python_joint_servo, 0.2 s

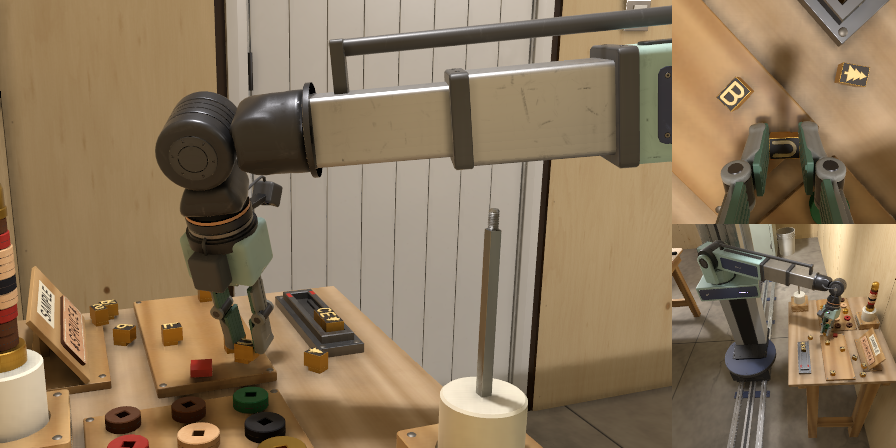R joints -66 84 110 101 -19 -90 -73, 382 558 832, 25 -22 -94, -65 -76 0, 21. Torso joints 626. Base. Camera -353 719 1140, 91 -32 -24, -33 -94 0
arm.servo_j([-1.145, 1.468, 0.110, 0.101, -0.325, -1.570, -1.270])
arm.gripper.move(0.021)
torso.move(0.626)
base.move(0.000, 0.000, 0.000)

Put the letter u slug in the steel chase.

arm.servo_j([-1.060, 1.508, 0.090, 0.081, -0.314, -1.497, -1.603])
arm.gripper.move(0.000)
